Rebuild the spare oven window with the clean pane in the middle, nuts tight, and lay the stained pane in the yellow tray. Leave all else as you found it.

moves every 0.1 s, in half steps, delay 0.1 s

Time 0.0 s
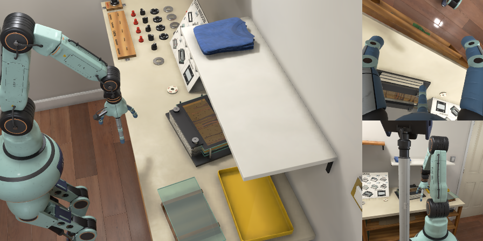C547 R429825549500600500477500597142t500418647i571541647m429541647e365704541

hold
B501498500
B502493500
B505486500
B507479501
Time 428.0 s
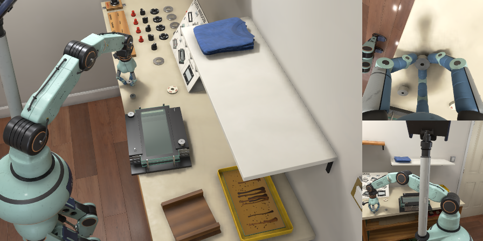C547 R425868663500600500597500522023t500480646i517510646m483510646e395767591

hold
Rm518489490
hold
hold
hold
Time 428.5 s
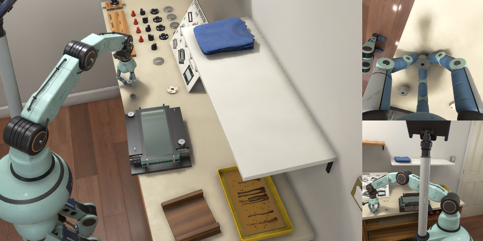C547 R425868663500600500597500522022t500481646i517510646m483510646e395767591

hold
R500484500
R500456500
R500432500
R500418498
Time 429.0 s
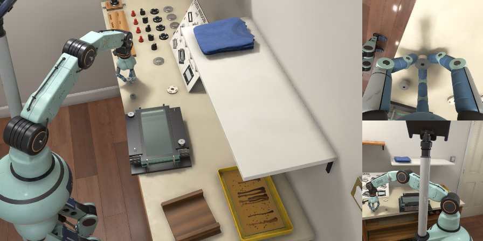C547 R425861663500600500597500522022t500481646i517510646m483510646e394764590

R500416492500494500500
R502424477500484500500
R507442453498468500500
R512460425498450500500t500515493i482490490m519488489
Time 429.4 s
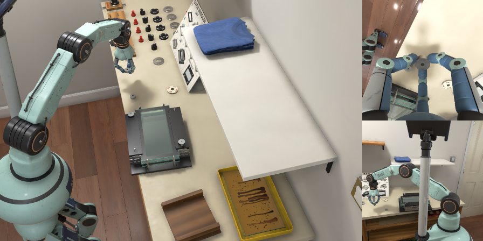C547 R426844659500600501595499531022t500481646i517510646m483510646e393753585

R516476401500432500500t500517492i479488488m521486487
R517488382500420500500t500519490i477487485m524485484
R518494376498416500500t500520489i476486484m525485483
R519496373498414500500
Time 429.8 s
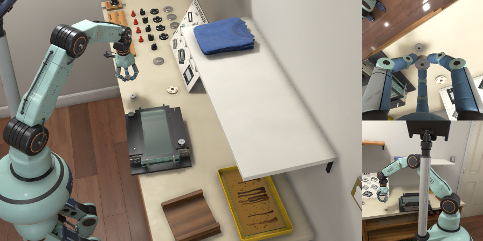C547 R429840637500600501567499575022t500481646i516510645m483509646e394735572

R519496371498412500500i477486485
R519494371498412499500
R519494373498412499500
R520496375496414499500
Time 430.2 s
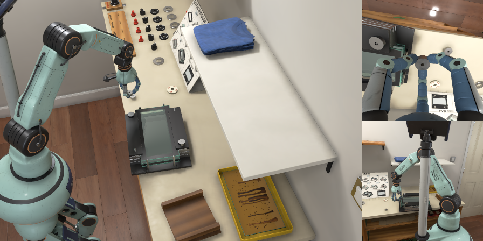C547 R433839609500600501506499600022t500481645i516510645m483510646e394722555

R519496373496414499500
R519496373498414500500
R520496375498414500500
R519494373498412499500
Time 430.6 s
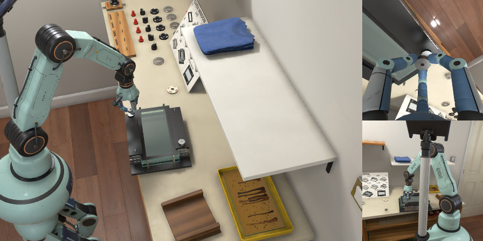C547 R437838581500600501444499583022t500481645i516510645m483510646e393714540

R519494373498412499500
R519496373498414499500
R519496382498420499500
R517496399498430499500
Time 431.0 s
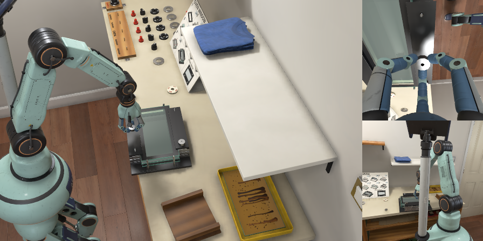C547 R441837553500600501405500532022t500481645i516510645m483510646e390709527

R513496422496446499500
R510498450496464501500
R506500474498480500500
R504500491t500517491i480487487m522487486
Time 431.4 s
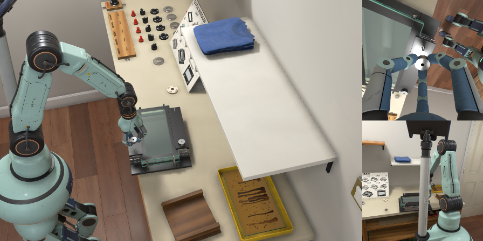C547 R443836539500600500400500498022t500481645i516510645m483510646e389708521

Rt500513494i484490491m518489490
hold
hold
R500516500
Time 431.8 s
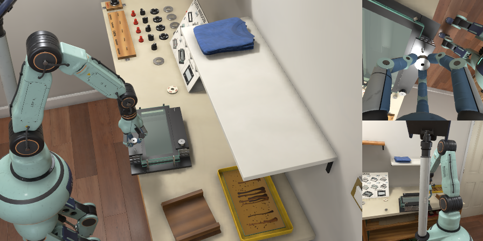C547 R443836538500600500400500495022t500481646i516509646m483509646e389708521

R500534500
R500538500
R500532498
R500526498i484490491
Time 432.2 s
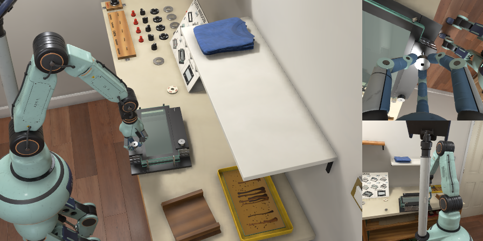C547 R443843538500600500400500495022t500481646i516509646m483509646e393710522

R500520500
R500512500
R500508500
hold
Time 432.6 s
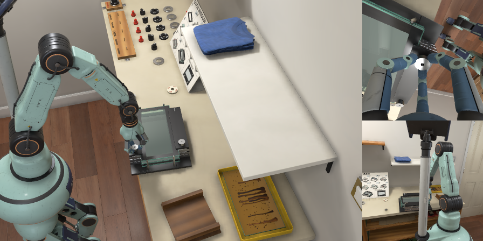C547 R443847538500600500400500495022t500481646i516509646m483509646e397712523

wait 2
R500502500
R500504500
R500506500
R500506500500508500500
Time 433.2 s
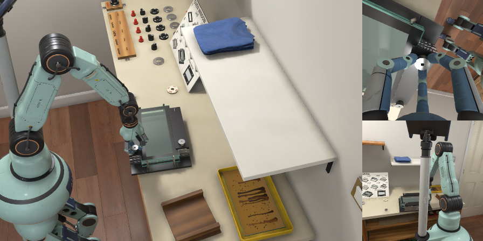C547 R443847538500600500400500495022t500481646i516509646m483509646e398712524

R500504500500546500500
R500502500500586500500t500516492i481488489m520487488
R500502500500606500500t500518491i479487487m522486486
R500502500500612500500t500520490i477486485m525484484
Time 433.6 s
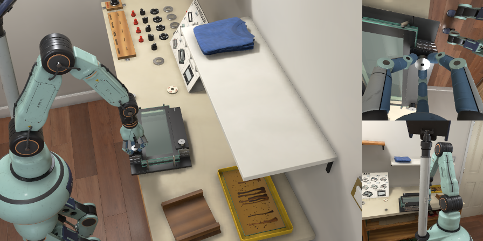C547 R443848538500600500404500528022t500481646i516509646m483510646e398712524

R500502500500610500500
R500502500500610500500
R500502500500610500500t500520489i476487485m524485484
R500502500502610501500
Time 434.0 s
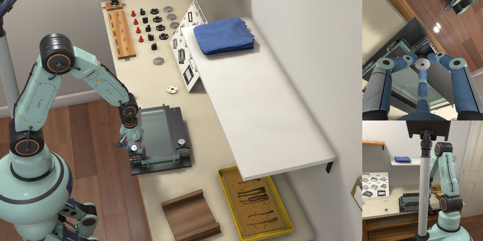C547 R443848538500600499456501590022t500481646i517509646m484510646e398712524

R500502500502610501500
R500502500500610500500
R500502500500610500500
R500502500500608500500
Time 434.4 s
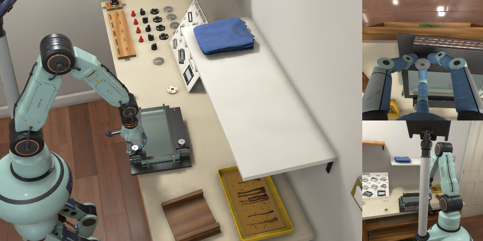C547 R443848538500600500528500596022t500481645i517509646m484510646e398712524

R500502500500608502500
R500502500502608501500
R500502500500608500500m523484484
R500502502500610500500
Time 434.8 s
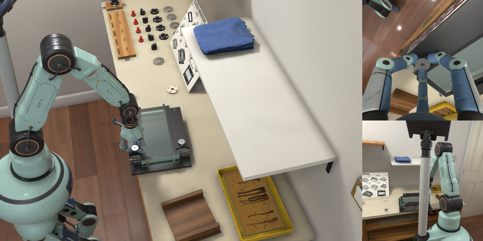C547 R443848538499600500589500546022t500481645i517509646m484510646e398712524

R500502502500610500500
R500502500500610500500
R500502500500610500500
R500502500502610500500
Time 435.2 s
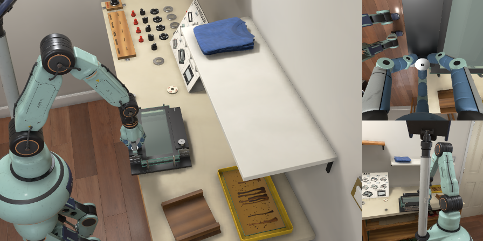C547 R443848538500600500590500456022t500481645i516509646m483509646e398712524

R502502500502608500500
R502500500500608500500
R502500500500608500500
R502502500500610500500
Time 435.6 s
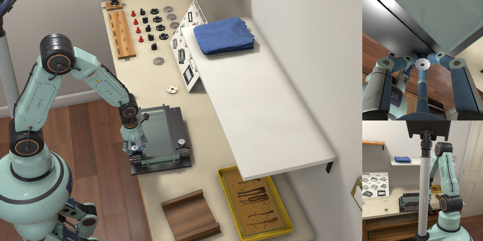C547 R443848538500600500528500404022t500481645i516509646m483509646e398712524

R500502500500610500500
R500500500500608500500
R502500500500608500500
R502502500500602500500
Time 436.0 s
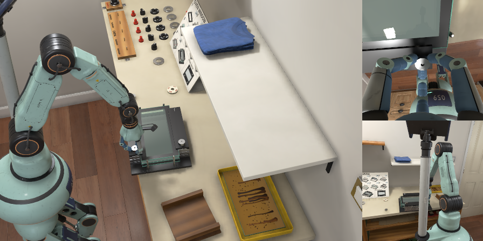C547 R443848538500600500448500414022t500481645i516509646m483509646e398712524

R502500500500564500500
R502500500500524500500
hold
hold
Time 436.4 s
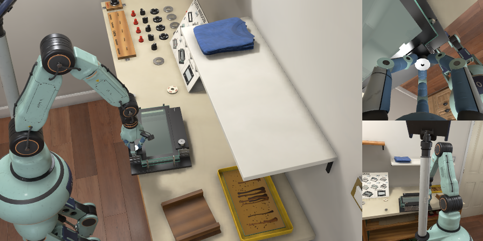C547 R443848538500600500414500449022t500481645i516510646m483509646e398712524

Rt500515493i482489489m519488489
R500502500500490500500t500505498i493496497m507496497
R500502500500450498500t500499500i501500500m499500500
R500502500500410498500t500497500i503501500m498502500
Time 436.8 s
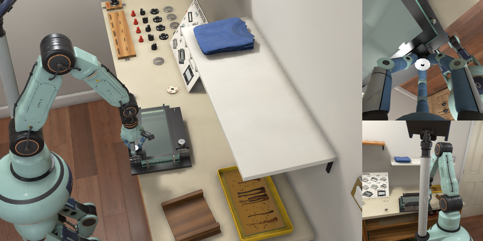C547 R443848538500600500418500443023t500481646i516510646m482510646e398712524

R500502500500394500500t500496500i504502500m497502500
R500502500500390500500i503501500
R500500500500388500500
R500498500500392500500t500498500i502501500m498502500
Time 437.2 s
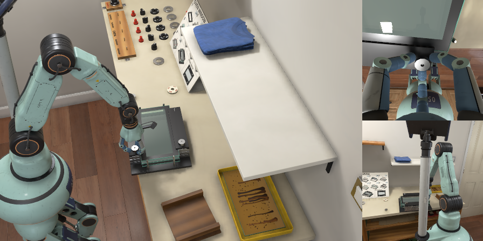C547 R443848538500600500483500401031t500476646i520512646m479511646e398712524

R500500500500390500500i502501500
R500500500500390500500
R500500500500392500500t500499501i502501501
R500500500500390500500t500499501
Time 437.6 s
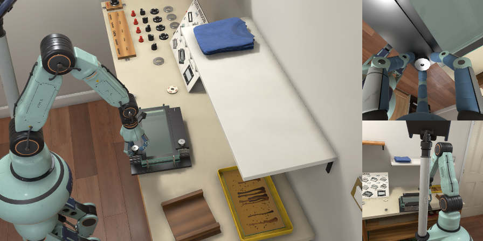C547 R443848538500600501561500421035t500475646i522513646m478513646e398712524

R500500500500390500500
R500500500500392500500
R500500500500390498500
R500500500500390498500
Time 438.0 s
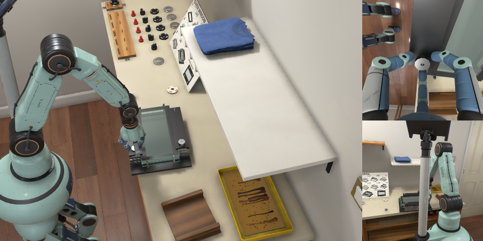C547 R443848538500600501600500492037t500474647i523514647m477513646e398712524

R500500500498392500500
R500500500498392500500
R500500500500390500500
R500500500500390500500
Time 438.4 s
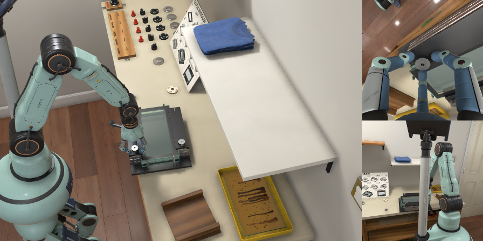C547 R443848538500600500580500560037t500474647i523514647m477513646e398712524

R500500500500392500500
R500500500498392500500
R500500500498390500500
R500500500500390500500
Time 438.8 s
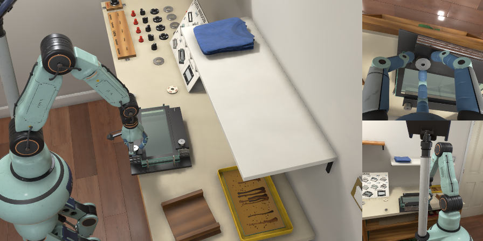C547 R443848538500600500500500600037t500474647i523514647m477513646e398712524

R500500500500390500500
R500500500500390498500
R500500500500392500500
R500500500500390500500
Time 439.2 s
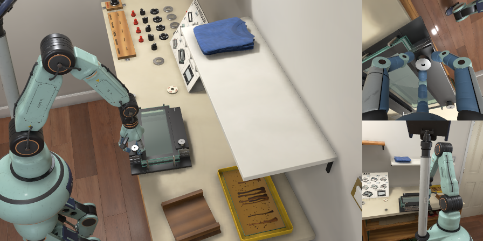C547 R443848538500600500433500574037t500474647i523514647m477513646e398712524

R500500500500392500500
R500500500500398500500
R500500500500434500500
hold
